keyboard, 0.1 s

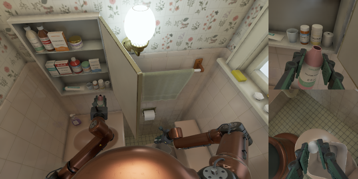R 193 1159 370, -39 92 11, 42 7 90, 22. L -230 745 516, -17 34 92, 98 17 12, 37. Camera 1596, 0 78 62, 100 0 0

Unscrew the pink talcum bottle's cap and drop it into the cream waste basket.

R> d7 f9 s3 x22 L> a3 r23 w2 i1 l1 x35
